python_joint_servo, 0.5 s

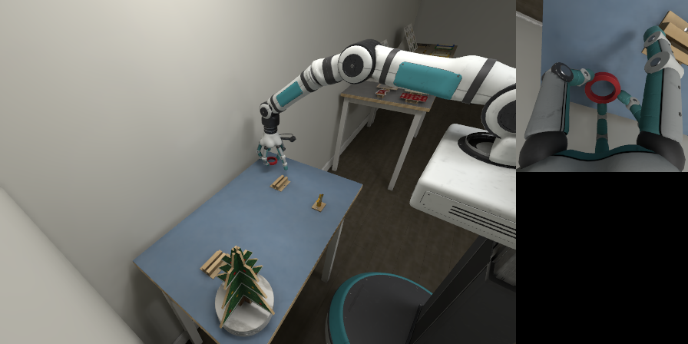R joints 2 77 52 0 51 -66, 754 -27 50, -1 -1 -100, 43 90 -1, 52, tips 0 -33 146, 89 -29 145, 20 28 146, -20 28 146, -90 -29 145. Torso joints 798. Camera 150 705 702, 55 -58 -61, -75 -66 -5
arm.servo_j([0.037, 1.342, 0.906, -0.007, 0.895, -1.157])
arm.gripper.move(0.052)
arm.move_thumb(0.000, -0.033, 0.146)
arm.move_index(0.089, -0.029, 0.145)
arm.move_middle(0.020, 0.028, 0.146)
arm.move_ring(-0.020, 0.028, 0.146)
arm.move_little(-0.090, -0.029, 0.145)
torso.move(0.798)

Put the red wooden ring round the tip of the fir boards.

arm.servo_j([-0.115, 1.081, 1.275, -0.037, 0.799, -0.892])
arm.gripper.move(0.037)
arm.move_thumb(0.000, -0.020, 0.141)
arm.move_index(0.090, -0.029, 0.145)
arm.move_middle(0.014, 0.019, 0.142)
arm.move_ring(-0.013, 0.019, 0.142)
arm.move_little(-0.089, -0.029, 0.145)
